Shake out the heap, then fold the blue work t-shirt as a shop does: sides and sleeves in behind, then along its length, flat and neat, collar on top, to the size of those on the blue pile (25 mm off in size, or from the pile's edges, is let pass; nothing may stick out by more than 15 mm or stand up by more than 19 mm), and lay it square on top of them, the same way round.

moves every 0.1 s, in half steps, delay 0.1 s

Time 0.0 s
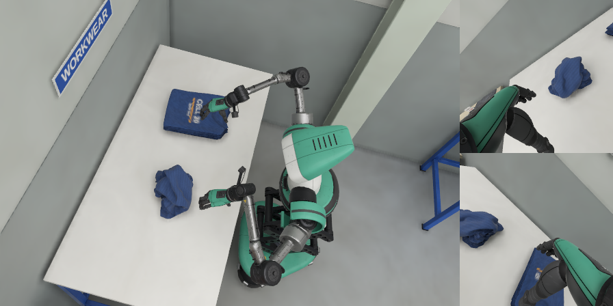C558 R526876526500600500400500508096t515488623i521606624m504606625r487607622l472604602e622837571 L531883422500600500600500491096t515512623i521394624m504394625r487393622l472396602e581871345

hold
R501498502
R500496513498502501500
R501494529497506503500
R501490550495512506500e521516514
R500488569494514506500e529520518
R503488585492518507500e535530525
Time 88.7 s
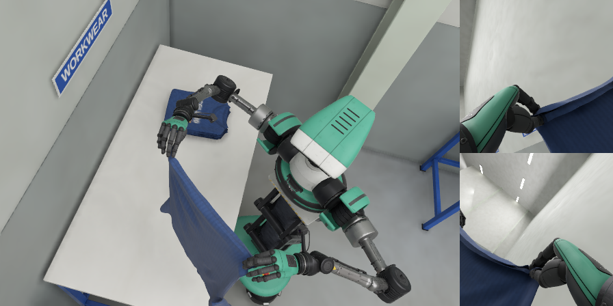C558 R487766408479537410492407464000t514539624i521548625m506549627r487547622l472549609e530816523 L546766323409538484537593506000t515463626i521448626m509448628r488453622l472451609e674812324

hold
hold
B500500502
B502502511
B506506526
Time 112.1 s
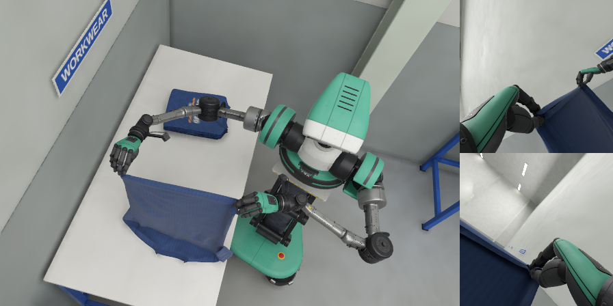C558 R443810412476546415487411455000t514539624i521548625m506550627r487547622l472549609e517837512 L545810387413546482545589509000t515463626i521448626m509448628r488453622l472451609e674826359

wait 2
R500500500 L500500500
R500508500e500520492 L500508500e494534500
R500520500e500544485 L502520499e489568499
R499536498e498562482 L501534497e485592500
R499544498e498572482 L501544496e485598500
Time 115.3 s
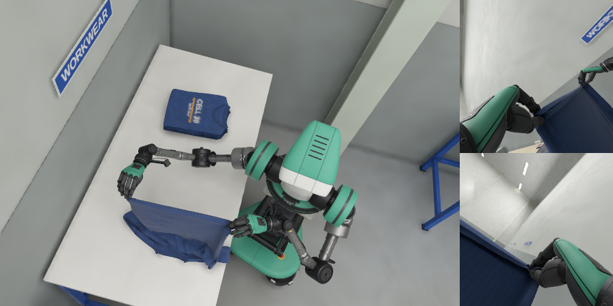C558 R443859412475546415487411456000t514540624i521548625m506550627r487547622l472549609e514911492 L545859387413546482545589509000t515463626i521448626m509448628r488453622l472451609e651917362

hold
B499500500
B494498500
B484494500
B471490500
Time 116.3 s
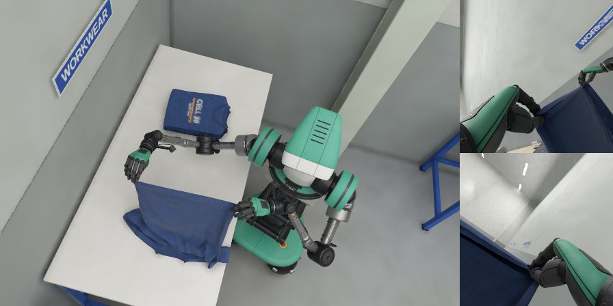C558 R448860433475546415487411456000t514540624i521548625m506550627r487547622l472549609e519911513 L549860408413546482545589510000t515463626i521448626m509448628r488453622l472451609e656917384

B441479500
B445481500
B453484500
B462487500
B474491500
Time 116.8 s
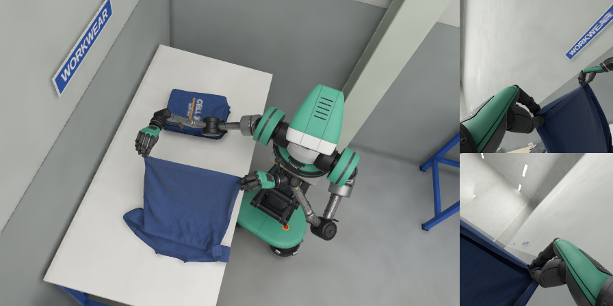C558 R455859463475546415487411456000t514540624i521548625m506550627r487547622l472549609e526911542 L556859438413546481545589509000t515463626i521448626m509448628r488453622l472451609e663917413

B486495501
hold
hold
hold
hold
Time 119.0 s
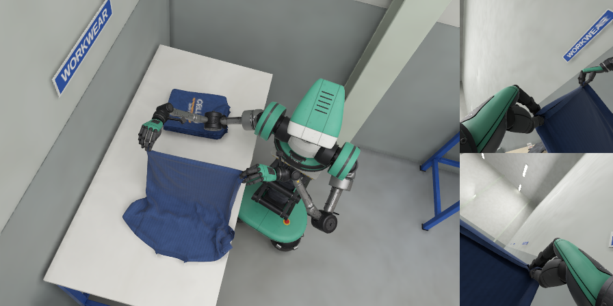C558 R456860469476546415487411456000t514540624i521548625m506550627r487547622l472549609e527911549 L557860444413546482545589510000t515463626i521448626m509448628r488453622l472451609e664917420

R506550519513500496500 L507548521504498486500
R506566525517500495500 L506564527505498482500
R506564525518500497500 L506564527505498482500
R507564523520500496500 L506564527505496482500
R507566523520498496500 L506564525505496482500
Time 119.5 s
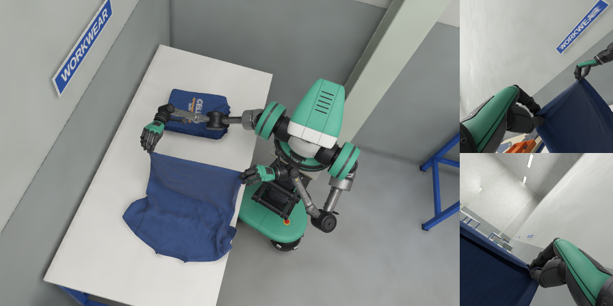C558 R458872474477556420484417446000t514540624i521548625m506550627r487547622l472549609e530915553 L559873450420556481555583513000t515463626i521448626m509448627r488453622l472451609e665921422

R505566524519498494500 L504564526505498482500e502512508
R505566522517498495500 L503564524505498482500e504510507
R503564518517498495500 L504562520505498482500
R505564515518498497500 L503562518505496484500
R504564513518498497500 L503562516503496484500
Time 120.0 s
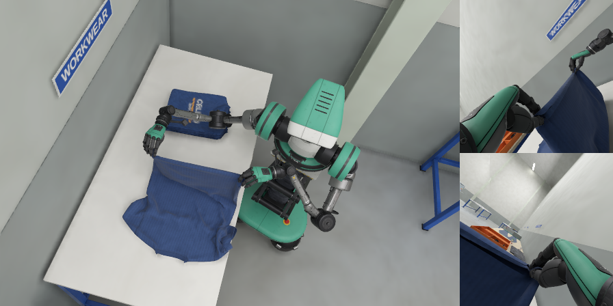C558 R459889480481568429482427434000t514540624i521548625m506550627r487547622l472549609e534919558 L560889455430569482566573518000t515463626i521448626m509448627r488453622l472451609e666925425

R504562511518498497500 L502562514503496484500
R501562510515498495500 L502560512505496484500
R501562510515498495500 L502562512505496484500e505512509
R501562510515498495500 L502562512505496484500e504510507
R503562510518498497500 L502564512505496484500
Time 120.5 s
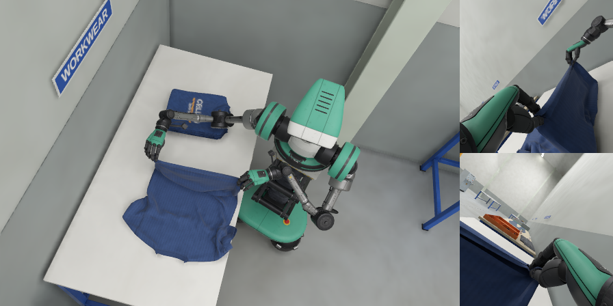C558 R460905483484578439481437425000t514540624i521548625m506550627r487547622l472549609e536921560 L561906458440578482574563523000t515463626i521448626m509448627r488453622l472451609e667929428

R503564510518498497500 L500562515505498484500
R501560510516498497500 L500556515504498486500
R500540508 L501538510503498491500
R499518504504500499500
R501506502 L501502502499500498500
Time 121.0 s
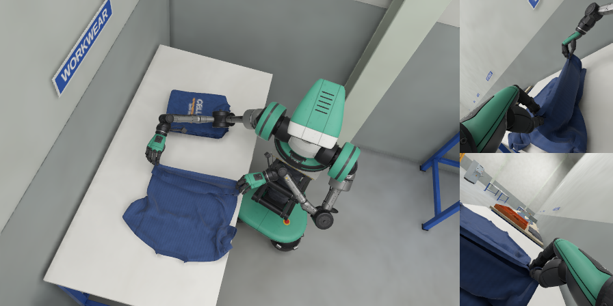C558 R460918485487584448480446418000t514540624i521548625m506550627r487547622l472549609e538922562 L561919461449584483580553527000t515463626i521448626m509448627r488453622l472451609e668933431

L501498502
hold
B499500500
B493498500
B482494500
B468490499
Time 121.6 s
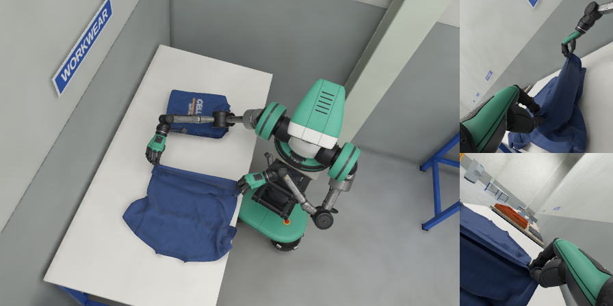C558 R460919485487585449480447417000t514540624i521548625m506550627r487547622l472549609e538922563 L562919461450585483580553527000t515463626i521448626m509448627r488453622l472451609e668933432

B456486499
B447483500
B443481500
B444482500
B450484500
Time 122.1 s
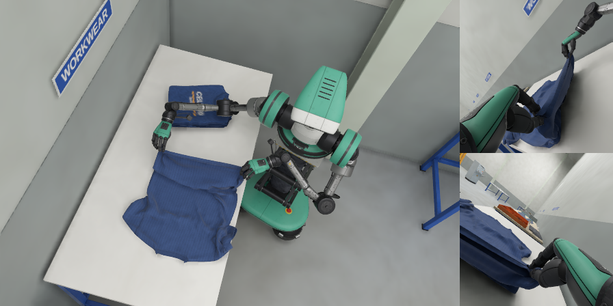C558 R466918508487585448480447418000t514540624i521548625m506550627r487547622l472549609e544922585 L567919484449585483580553527000t515463626i521448626m509448627r488453622l472451609e674933454

B459487500
B472491500
B486496500
hold
hold
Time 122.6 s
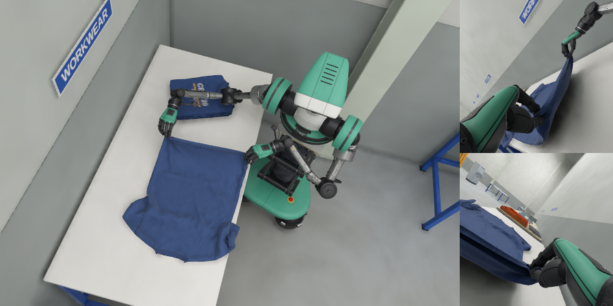C558 R471918527487584448480446418000t514540624i521548625m506550627r487547622l472549609e548922603 L572918502449584483580553527000t515463626i521448626m509448627r488453622l472451609e678933472

hold
hold
R498502501500502500500 B500500500
hold
hold
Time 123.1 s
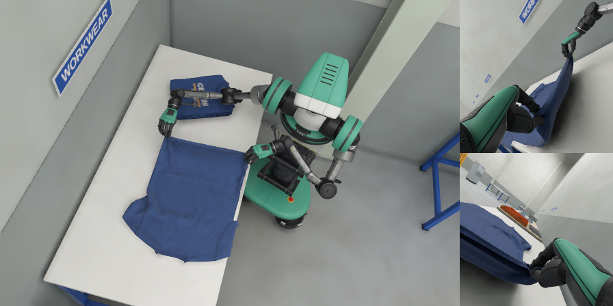C558 R471918527486585448480447418000t515540624i521548625m506550627r487547622l472549609e549922604 L572919502449585483580553527000t515463626i521448626m509448627r488453622l472451609e678933473

hold
R496506501
hold
hold
hold
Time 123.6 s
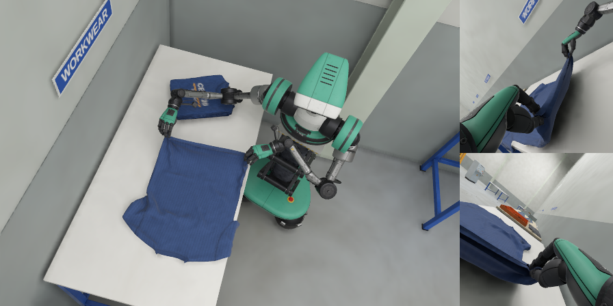C558 R471918527486585449480447418000t515540624i521548625m506550627r487547622l472549609e549922604 L572919502449585483580553527000t515463626i521448626m509448627r488453622l472451609e678933472

hold
hold
hold
hold
hold
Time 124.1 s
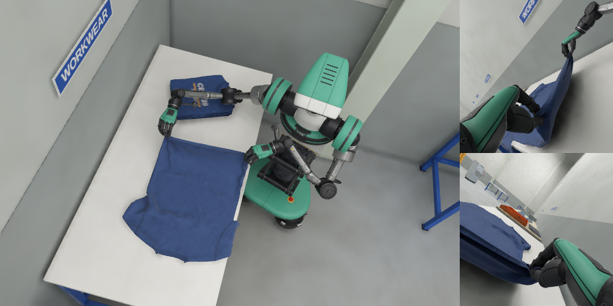C558 R471918527486585449480447418000t515540624i521548625m506550627r487547622l472549609e549922604 L572919502449585483580553527000t515463626i521448626m509448627r488453622l472451609e678933472

hold
hold
hold
hold
hold
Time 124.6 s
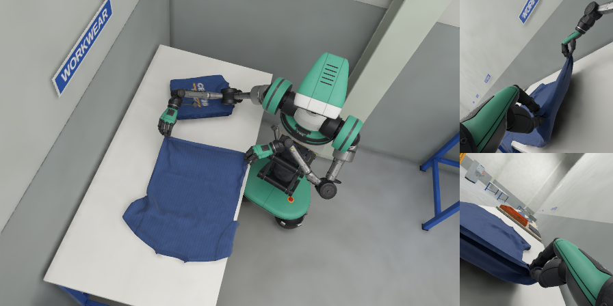C558 R471918527486585449480447418000t515540624i521548625m506550627r487547622l472549609e549922604 L572919502449585483580553527000t515463626i521448626m509448627r488453622l472451609e678933472

hold
hold
hold
hold
hold
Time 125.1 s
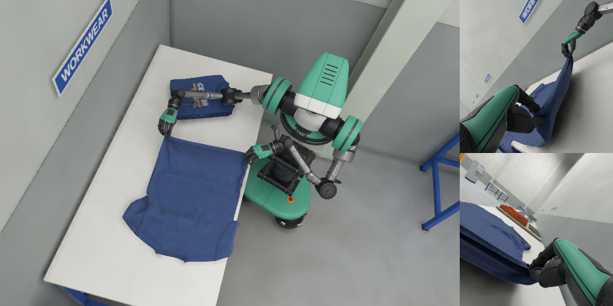C558 R471918527486585449480447418000t515540624i521548625m506550627r487547622l472549609e549922604 L572919502449585483580553527000t515463626i521448626m509448627r488453622l472451609e678933472

hold
hold
Re497486518
Re495466539
R497500503e493450550
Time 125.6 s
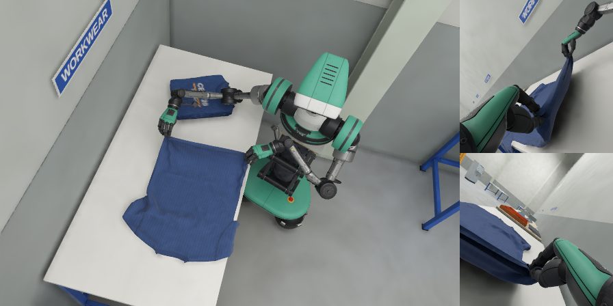C558 R471918526486585449479447418000t515540624i521548625m506550627r487547622l472549609e549922605 L572919502449585483580553527000t515463626i521448626m509448627r488453622l472451609e678933472

Re492446549
Re492446542
Re492446536
Re492446530 L500500500
R500500500e493448525
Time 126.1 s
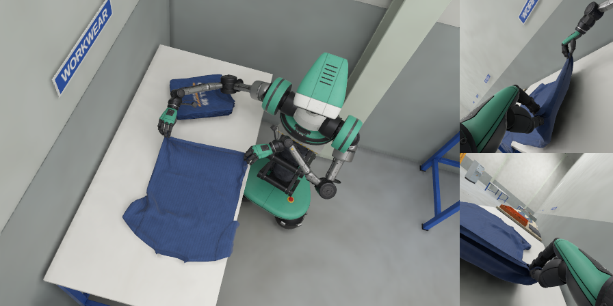C558 R470918527486585449479447418000t515540624i521548625m506550627r487547622l472549609e547909616 L572919502450585483580553527000t515463626i521448626m509448627r488453622l472451609e678933472

Re493450519
Re495452516
Re496454514
R500502500e494460508
Re495466506
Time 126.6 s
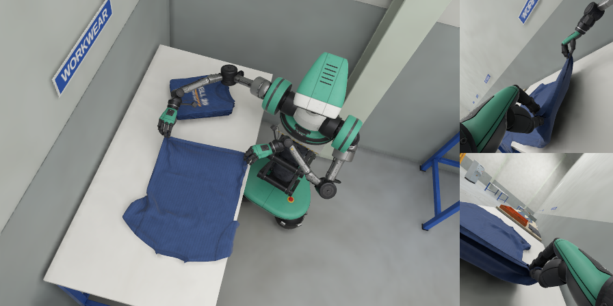C558 R471919527487585449479447418000t515540624i521549625m506550627r487547622l472549609e546897621 L572919502450585483580553527000t515463626i521448626m509448627r488453622l472451609e678933472

Re495468504
Re495466504
Re497470503
Re496474501
Re494476500
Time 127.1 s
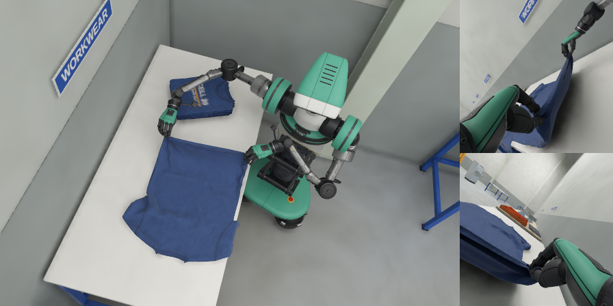C558 R470919527487585449479447418000t515540624i521549625m506550627r487547622l472549609e545888623 L572919502450585483580553527000t515463626i521448626m509448627r488453622l472451609e678933472

R500500500
hold
hold
hold
hold
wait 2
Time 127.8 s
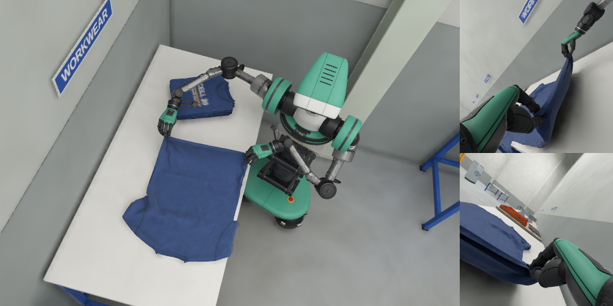C558 R470919527487585449479447418000t515540624i521549625m506550627r487547622l472549609e545885623 L572919502450585483580553527000t515463626i521448626m509448627r488453622l472451609e678933472

R503516518504498499500 L503516518501500496500
R506534534508496498500e509516508 L509534535503500491500
R508546546512496498500e515526514 L510544547505500488500
R508544546512496498500e514530512 L510544547505500488500
R510546545511494496500e514528510 L510544545503500489500
R509542541511494496500e510530505 L509540541503500491500
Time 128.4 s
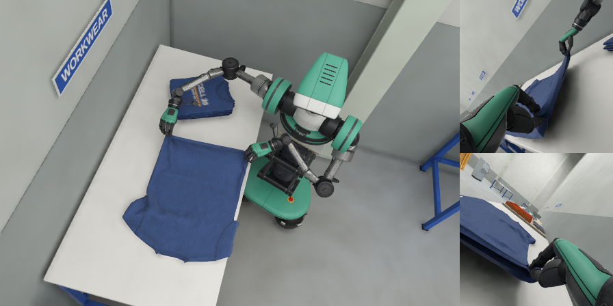C558 R472927535489588454481453414000t515540624i521549625m506550627r487547622l472549609e547890625 L573927510455588485584547528000t515463626i521448626m509448627r488453622l472451609e676936476

R506528527 L506526527504500492500
hold
hold
hold
hold
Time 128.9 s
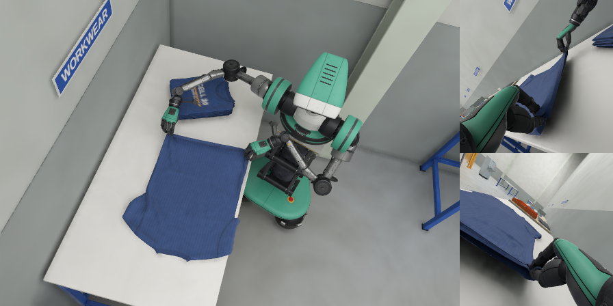C558 R473933540492590458482457411000t515540624i521549625m506550627r487547622l472549609e549894626 L575932516460591487586542529000t515463626i521448626m509448627r488453622l472451609e676937479

R502514514502498499500 L504514513499500498500
R506528525504496499500e507520502 L506530527501502496500
R506538534506496498500 L509538535
R506538532506496500500 L508536533501500496500
R508540531506496500500 L508538533503500495500
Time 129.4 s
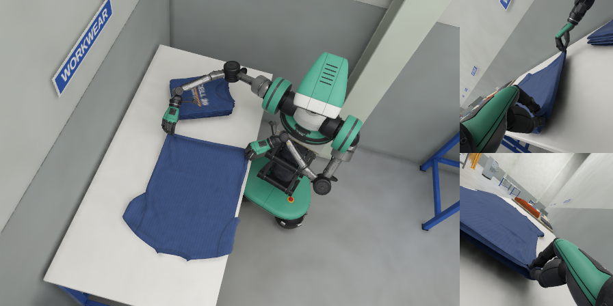C558 R474937544493591460484459410000t515540624i521549625m506550627r487547622l472549609e550897627 L576937520462591487587540528000t515463626i521448626m509448627r488453622l472451609e676939481

R507536529506496500500 L508536531503500495500
R504522520 L505522522
R500508508502498499500 L503508510
R501500502
hold
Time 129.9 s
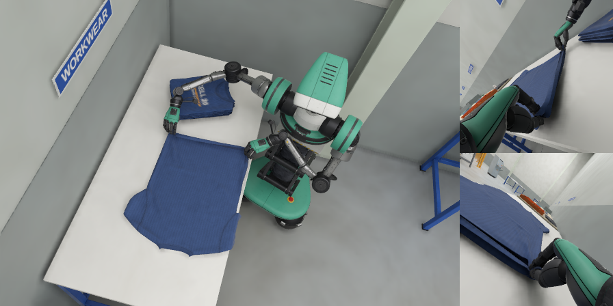C558 R476944550494593463486463408000t515540624i521549625m506550627r487547622l472549609e552898628 L577944526464593488588538529000t515463626i521448626m509448627r488453622l472451609e677941485

hold
hold
hold
R497500499 L499502498
hold
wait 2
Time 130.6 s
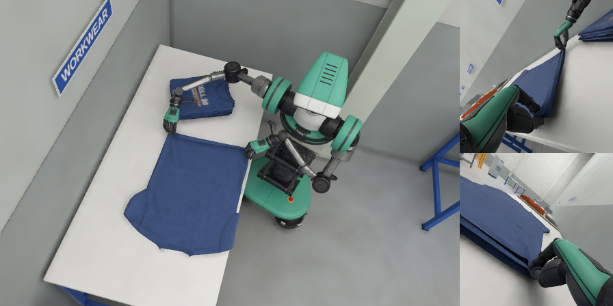C558 R475944550495593463486463408000t515540624i521549625m506550627r487547622l472549609e552898627 L577944525464593488588538529000t515463626i521448626m509448627r488453622l472451609e677941485

hold
R500496500t504526488i498486494m499491495r500503501l499502501 L500496500t504468485i499515494m496511494r499497500l499498501
R500494500t502505497i500508502m498510500r499515502l496512503 L502494499500502500500t502490495i500495500m495496498r498485502l497487503
R499494504500498500500t500476501i501530502m498533501r498534502l497529503 L503494501501508497500t500521500i500470502m497475500r499468502l499472503
R500498508t500463501i498540501m500537500r500539500l500535499 L504496501501514496500t501530500i499468500m499469499r499465500l501464499
R499498509t500463500i499530498m500527498r501526498 L505496503501518496500t500536500i498471498r501478499l502476497
R499500509t500481499i498516497m501512497 L507498502501518496500t500520498i499486497m499487498r502490498l501485496
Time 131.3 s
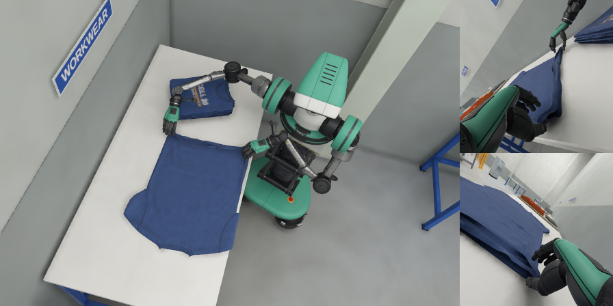C558 R475943551495593463487463408052t515514626i522580628m504582627r486583624l470581612e552898627 L578944526465593490590536524047t515483626i522420627m505422627r486420623l471418611e677940484

R499498509t500495499r501503498l502507498 L507498502501518496500t499508499i499494499m499492499r502493499l501493498e504488478
R499498509m500502500l501507498 L505498503501516496500l502497499
R499498509t500501500i500501500l500507498 L505498503503518495500r500496499l501499500
R499496511r500501500 L505494503503518495500
R499478511e502488506 L501476502502516493500
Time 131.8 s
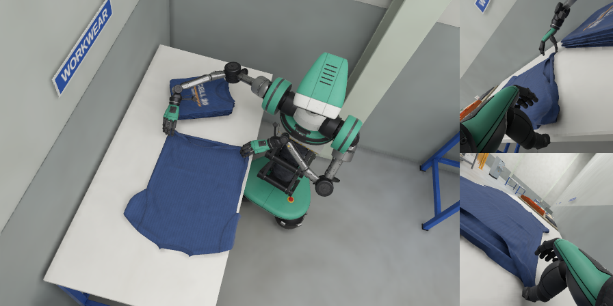C558 R475943553495593463487463408070t515504624i521589625m504589625r488589621l472591609e552899628 L579944526469595497594532510070t514496624i521410626m504411626r488410622l472409609e679938479

R499456509 L494456502500514494500
R498442507 L492444500500516494500
R500440508502502499500 L491440499500514494500
R510432505502508499500 L486430490501510497500
R521422502502516499500 L481422481
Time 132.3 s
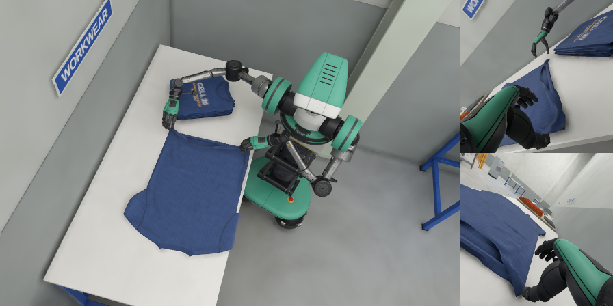C558 R474932555494593464486463408070t515504624i521590625m504589625r488590621l472592608e553897629 L578932527474596501596526498070t514496624i521411626m504411626r488410621l472409609e673933475

R527416500502520499500 L479416473499502504500
R530414501500520500500e527510521 L481416472499502504500
R529416499499520498500e521516512 L481416472499502504500
R529416499501520497500e518514509 L479416473499502504500
R529416499502520499500 L477414474499500504500e467446481
